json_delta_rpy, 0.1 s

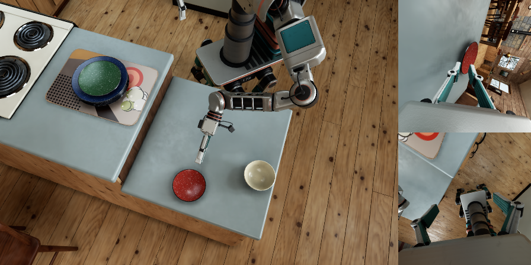R 416 52 365, 0 0 -100, 0 -100 0, 144. L 565 594 52, 64 58 -50, 37 34 87, 24. Camera 762 1001 1288, -18 -38 -91, -90 44 0

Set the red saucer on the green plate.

{"left": {"position": {"x": 4.5, "y": 4.8, "z": -5.1}}}
